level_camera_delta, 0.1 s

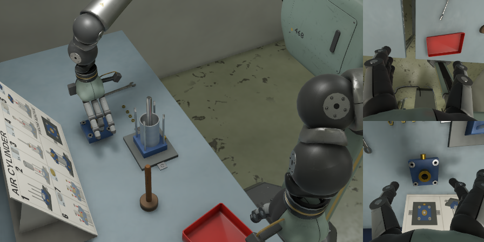R -233 915 905, 0 100 0, 48 0 -88, 110, tips 0 -65 145, 23 102 129, 0 63 146, -23 102 129. L 193 656 337, 0 100 0, -47 0 88, 126, tips 0 76 145, 23 -74 147, 0 -74 147, -23 -74 147. Base. Camera 996, 3 72 69, 100 -4 0

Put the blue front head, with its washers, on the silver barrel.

R500500500500500500505t500497501i500493506m500503501r500493506 L500500500500500500500 B500500500
